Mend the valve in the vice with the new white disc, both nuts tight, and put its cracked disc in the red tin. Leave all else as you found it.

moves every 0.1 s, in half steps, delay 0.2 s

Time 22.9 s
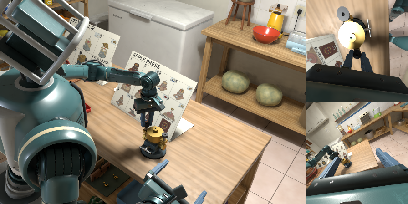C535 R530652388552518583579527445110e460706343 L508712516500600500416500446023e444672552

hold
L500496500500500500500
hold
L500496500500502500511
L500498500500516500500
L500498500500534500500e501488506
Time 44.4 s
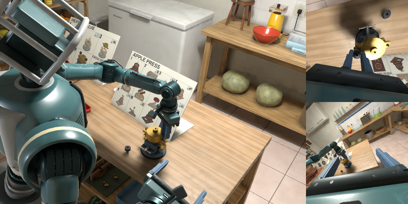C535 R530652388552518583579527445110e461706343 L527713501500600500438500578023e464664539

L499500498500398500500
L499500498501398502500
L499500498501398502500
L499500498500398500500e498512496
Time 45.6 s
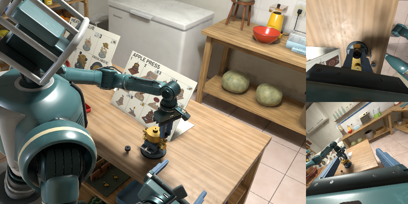C535 R530652388552518583579527445110e461706342 L527713501500600500419500441023e463670537

L500502500500594500500
L500502500500606500500e502480508
L498500501500608500500
L499500503500606500500
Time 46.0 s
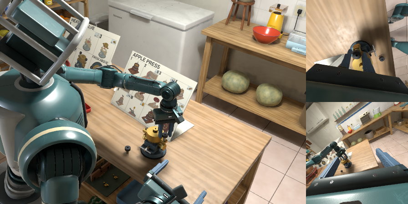C535 R530652388552518583579527445110e461706342 L527713501500600500400500494034e464667538

L501500502500606500500
L502500499500606500500
L500498500498606501500e503482505
L500500500498608501500
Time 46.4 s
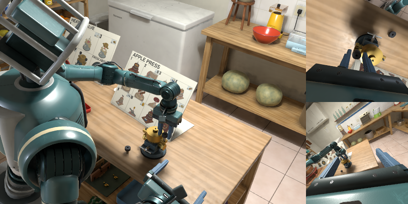C535 R530652388552518583579527445110e461706343 L527713501500600500428500569034e464664539

L500500500500606500500
L500500500500608500500
L500500500500608500500e502486504
L500500500500608500500
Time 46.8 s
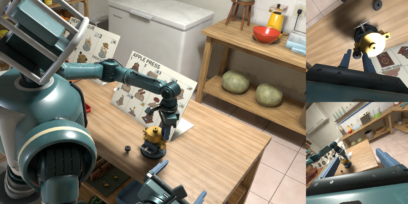C535 R530652388552518583579527445110e461706343 L527713501500600500501500600034e464661540

L500498500500608500500
L500500500500608500500
L500500500500608500500e500484504
L500500500500606500500
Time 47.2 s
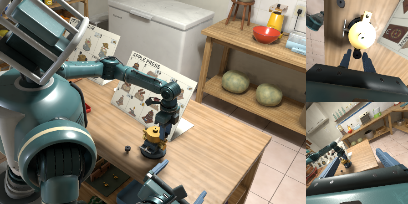C535 R530652388552518583579527445110e461706343 L527713501500600500575500566034e465659541

L501500502498606501500
L500500500498608501500
L500500500499608498500
L500500500499606498500e500486504
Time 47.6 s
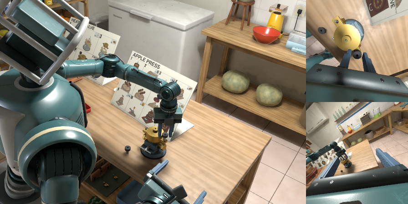C535 R530652388552518583579527445110e460706343 L527713501500600500600500490034e465656541

L500500500500606500500
L500500500500608500500
L500500500500608500500
L500500500500606500500
